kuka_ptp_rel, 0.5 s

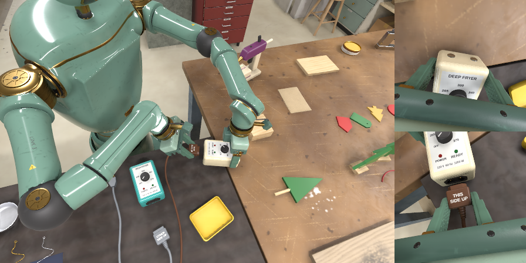R joints 98 40 -93 129 -155 88 -134, 492 -83 46, 53 24 -81, 40 -92 -1, 37. L joints 102 -1 -93 49 -115 97 -135, 623 -23 36, 6 -13 -99, 41 -90 14, 80. Torso joints 249. Camera 640 -396 668, -21 52 -83, 89 46 6

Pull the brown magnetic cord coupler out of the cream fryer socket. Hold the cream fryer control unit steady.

R: PTP_REL {A1 2.40, A2 0.17, A3 1.46, A4 0.45, A5 2.92, A6 1.35, A7 -1.04}
R: GRIP(26.9)
L: GRIP(70.0)
